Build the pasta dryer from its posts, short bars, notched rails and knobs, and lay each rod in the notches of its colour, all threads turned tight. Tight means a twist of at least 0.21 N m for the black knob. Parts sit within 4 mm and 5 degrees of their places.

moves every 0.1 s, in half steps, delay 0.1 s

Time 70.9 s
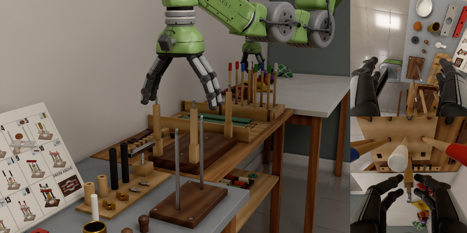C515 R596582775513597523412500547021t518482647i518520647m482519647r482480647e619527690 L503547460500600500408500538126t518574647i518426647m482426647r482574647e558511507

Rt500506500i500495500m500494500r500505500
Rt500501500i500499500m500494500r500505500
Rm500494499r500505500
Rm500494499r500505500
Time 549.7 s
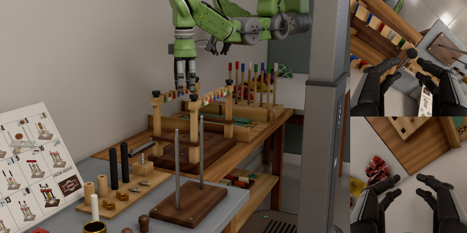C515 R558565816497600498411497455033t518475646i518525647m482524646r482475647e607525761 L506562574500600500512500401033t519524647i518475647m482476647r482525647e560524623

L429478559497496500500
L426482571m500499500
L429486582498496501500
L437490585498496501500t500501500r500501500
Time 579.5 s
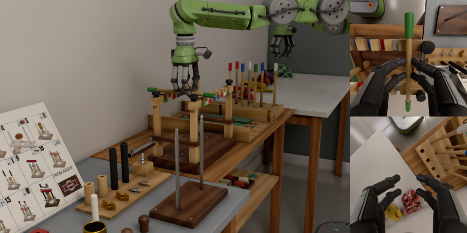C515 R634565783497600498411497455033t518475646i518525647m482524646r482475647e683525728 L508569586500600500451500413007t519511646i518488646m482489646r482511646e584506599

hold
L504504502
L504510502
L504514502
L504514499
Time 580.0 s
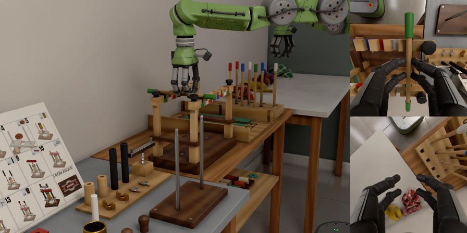C515 R634565783497600498411497455033t518475647i518525647m482524646r482475647e683525728 L508571586501600500450500413007t519511646i518488646m482489646r482511646e584506600

L504516499
L504516502
L504508502
hold
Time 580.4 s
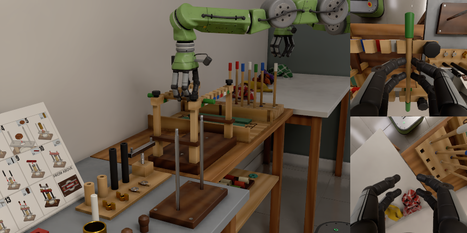C515 R634565783497600498411497455033t518475647i518525647m482524646r482475647e683525728 L508574586500600500451500413007t519511646i518489646m482489646r482511646e584508599

hold
hold
Li500517492r500485493
Lt500494498i500508497m500508497r500493498
Lt500501500i500500501m500500501r500500501
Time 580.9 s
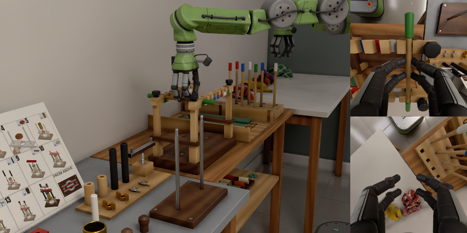C515 R634565783497600498411497455033t518475646i518525647m482524646r482475647e683525728 L508575586500600500451500413007t519511646i518488647m482489646r482511646e584508599

Li500499500m500499500r500501500
Lt500501499i500499499m500498499r500501499
Lt500502499i500498499m500498499r500502499
Lt500503500i500497500m500497500r500503500
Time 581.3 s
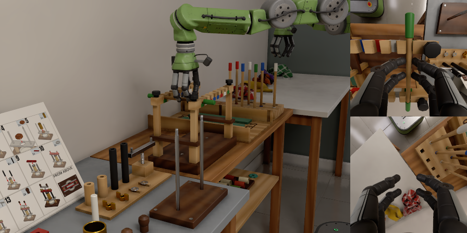C515 R634565783497600498411497455033t518475646i518525647m482524646r482475647e683525728 L508575586500600500451500413011t519513647i518487647m482487646r482514646e584508599

Lt500505500i500496500m500496500r500505500
Lr500503500
Lt500502500
hold
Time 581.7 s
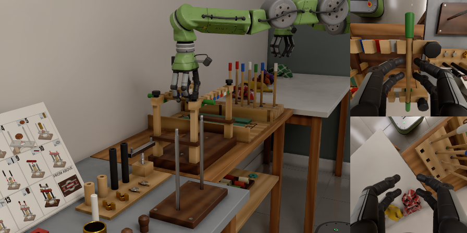C515 R634565783497600498411497455033t518475646i518525647m482524646r482475647e683525728 L508575586500600500451500413020t519518646i518483646m482483646r482518646e584508599

hold
L503476500500502500500
L504452505498504501500
L506434521492510503500
L511430543485516504500
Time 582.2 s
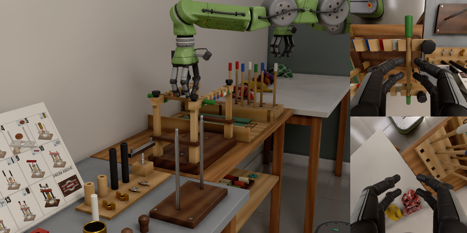C515 R634565783497600498411497455033t518475646i518525647m482524646r482475647e683525728 L508569586500600499449499414020t519518646i518482647m482483646r482518646e585507600

L513436571478522505500
L519452595475528504500
L522468605475530504500
L524478604477530506500i500499500m500499500r500501500
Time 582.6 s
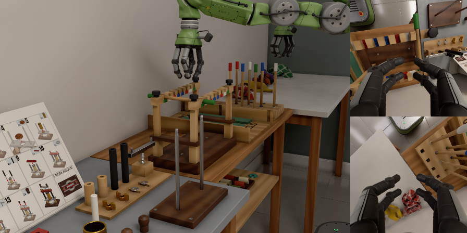C515 R634565783497600498411497455033t518475647i518525647m482524646r482475647e683525728 L511557602494599484435484426020t519518646i518482647m482483646r482518646e590507610

L527486601476530509500
L530492596478530507500
L534496591478530507500
L535500589478530507500
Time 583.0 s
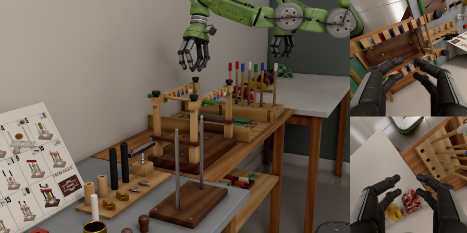C515 R634565784497600498411497455033t518475646i518525647m482524646r482475647e683525728 L516554622483594470422469446021t519518646i518482647m482482646r482518646e599512624

L540502586478530507500
L543502580479530509500
L551506574479530509500
L556510571479530509500t500501500
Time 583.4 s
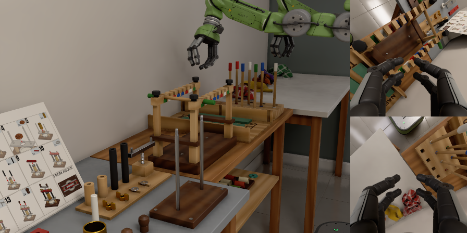C515 R634565784497600498411497455033t518475646i518525647m482524646r482475647e683525728 L524554640469587461415456470021t519518646i518482647m482482646r482519646e610518633

L558512566479530509500
L557514562480530511500
L559516558480530511500
L559518555480530511500
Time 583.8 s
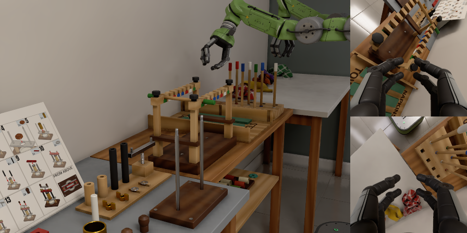C515 R634565784497600498411497455033t518475647i518525647m482524646r482475647e683525728 L535557654453577457415447498022t519519646i518482647m482482646r482519646e624525637

L561520554480530511500
L561522554480530511500
L561524551482532512500
L559526552482532512500i500499500m500499500
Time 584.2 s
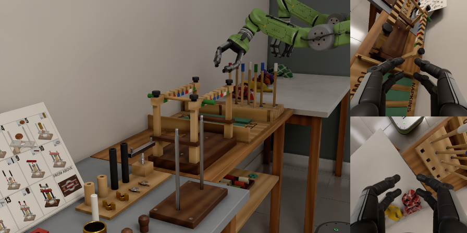C515 R634565784497600498411496455033t518475647i518525647m482524646r482475647e683525728 L547561667438566458422442524022t519519646i518482647m482482646r482519646e637532637

L558528551480530513500
L558528551480530513500
L557528549482530512500
L559526548482530512500
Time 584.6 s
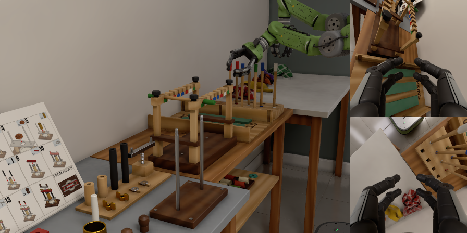C515 R634565784497600498411496455033t518475647i518525647m482524646r482475647e683525728 L560566678423554466437440549023t519519646i518481647m482481646r482519646e646537634

L560528547480530513500e528510488
L560528547481530515500
L560528547481530515500
L560528547483530514500
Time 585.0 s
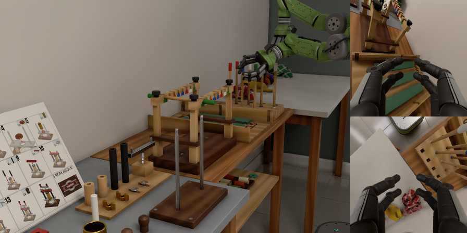C515 R634565784497600498411496455033t518475646i518525647m482524646r482475647e683525728 L572572689412541477456443569023t519519646i518481647m482481646r482519646e652540631

L562528546483530514500
L564528546481532515500r500501500
L564528546480530516500
L566528545481530515500
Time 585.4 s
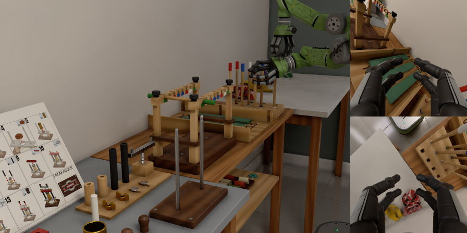C515 R634565784497600498411496455033t518475647i518525647m482524646r482475647e683525728 L585577700404529493479451584023t519519646i518481647m482481646r482519646e656543630

L566526545481530515500
L568526543481530515500
L570526544480528516500
L570526544481528518500t500501500m500499500
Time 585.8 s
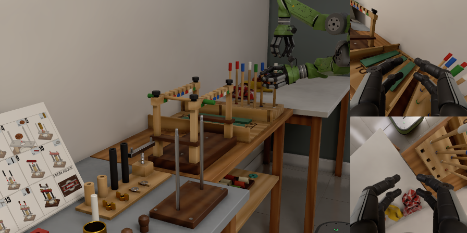C515 R634565784497600498411496455033t518475647i518525647m482524646r482475647e683525729 L599583710402517510503463593023t519519646i518481647m482481646r482519646e659546631

L572528545481528518500
L574528546480528516500
L578528548480528516500
L578526548480528516500
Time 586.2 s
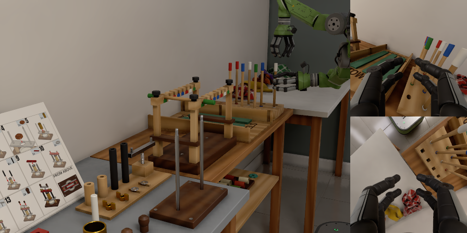C515 R634565784497600498411496455033t518475647i518525647m482524646r482475647e683525728 L615589721404508528526479594024t519520646i518481647m482480646r482519646e663548635

L574526546481526518500
L569524542484524515500
L556520535486518511500
L538514526489514509500
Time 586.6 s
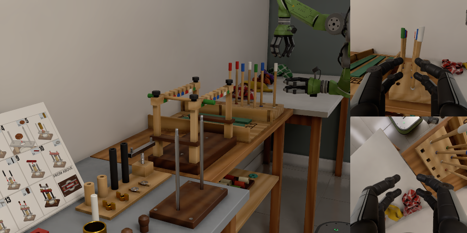C515 R634565784497600498411496455033t518475647i518525647m482524646r482475647e683525728 L630594731410501544544495590024t519520646i518481647m482480646r482519646e668549643

L509506518
L487502513
L483498508
hold
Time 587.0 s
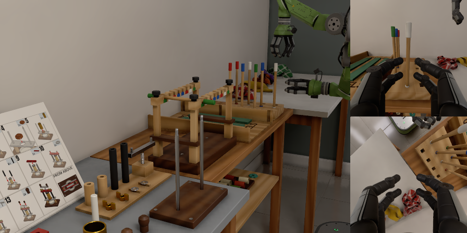C515 R634565784497600498411496455033t518475646i518525647m482524646r482475647e683525728 L632596735412500548548500588024t519520646i518481647m482480646r482519646e670549647

L499498498
hold
hold
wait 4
L499500496
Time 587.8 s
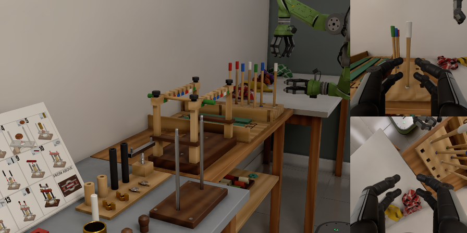C515 R634565784497600498411496455033t518475646i518525647m482524646r482475647e683525728 L631596736412500548548500588024t519520646i518481647m482480646r482519646e669549647

L498500494
hold
hold
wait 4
L485498507
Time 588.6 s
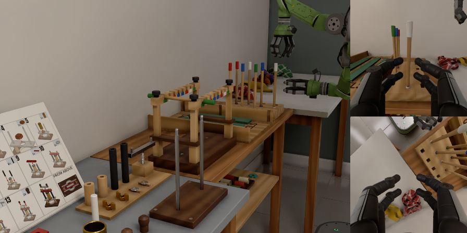C515 R634565784497600498411496455033t518475646i518525647m482524646r482475647e683525728 L631596735412500548548500588024t519520646i518481647m482480646r482519646e669549647

L467498516498502501500
L456498522
L455500520e485492522
L462500517
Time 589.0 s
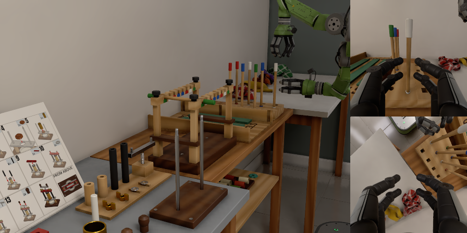C515 R634565784497600498411496455033t518475646i518525647m482524646r482475647e683525728 L625596739412500548548501588024t519520646i518481647m482480646r482519646e667549649

L474500513
L487498506
hold
hold
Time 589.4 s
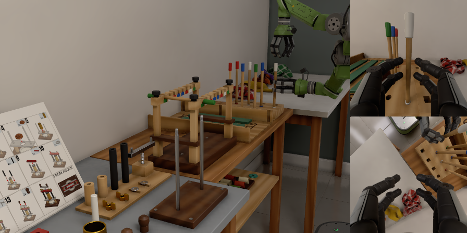C515 R634565784497600498411496455033t518475646i518525647m482524646r482475647e683525728 L619596742413500548548501587024t519520646i518481647m482480646r482519646e665548652

L500498497t500498500i500503500m500502500r500498500
Lt500495500i500505500m500504500r500496500
Li500505500m500504500r500496500
Lt500495500i500505500m500504500r500496500
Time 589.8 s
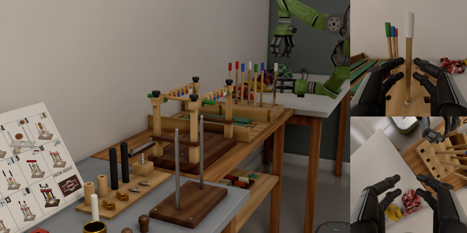C515 R634565784497600498411496455033t518475647i518525647m482524646r482475647e683525728 L619596742413500549549501587017t519517646i518484647m482482646r482517646e665548652

Lt500495500i500505500m500504500r500496500
Lt500495500i500505500m500504500r500496500
Lt499500500i500501500m500504500r500495500
Lt500501500m500505500r500495500
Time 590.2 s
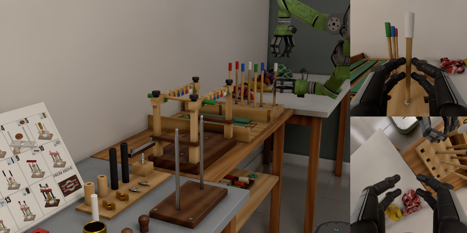C515 R634565784497600498411496455033t518475646i518525647m482524646r482475647e683525728 L619596742413500549549501587010t518512647i518487647m482486646r482513647e665548652

Lt500496499i500506498m500503499r500497499
Lt500491497i500513495m500509496r500490495
Lt500487495i500519492m500516493r500483492
Lt500487494i500520491m500518492r500482491
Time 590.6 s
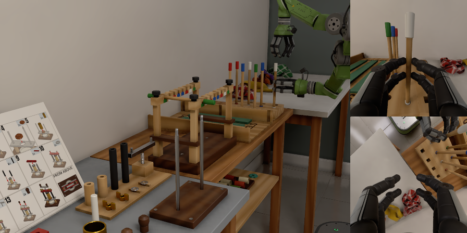C515 R634565784497600498411496455033t518475647i518525647m482524646r482475647e683525728 L619596742413500549549501587008t518512647i518488647m482488646r482512647e665548652

L500496497m500517492
L500488497
L500478497r500483492
L502470496i500519491
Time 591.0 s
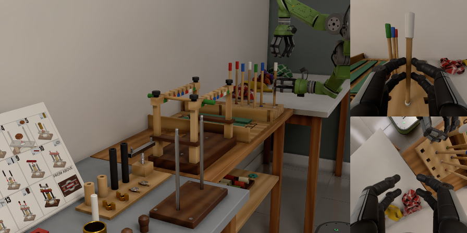C515 R634565784497600498411496455033t518475647i518525647m482524646r482475647e683525728 L619595742413500549549501587007t518511647i518489647m482489646r482511646e665548651

L502466496
L502464499
L502462499
L500462497
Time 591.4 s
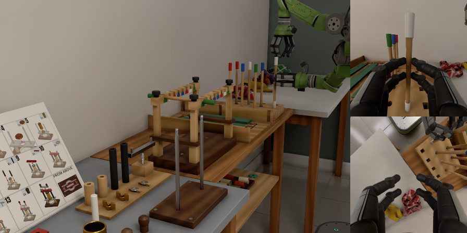C515 R634565784497600498411496455033t518475646i518525647m482524646r482475647e683525728 L619588742413500549549501587007t518511646i518489647m482489646r482511646e664547647

L500466497
L500474497
L500486497
hold
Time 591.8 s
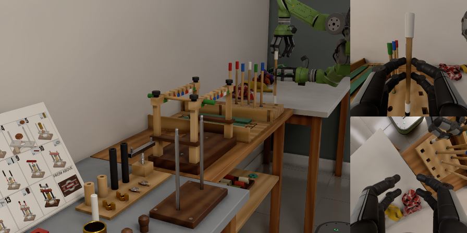C515 R634565784497600498411496455033t518475646i518525647m482524646r482475647e683525728 L619582742413500549549501587007t518511646i518489647m482489646r482511646e664546644

hold
hold
L493484491499500496500
L482472484497500492500
L466460470493500488500
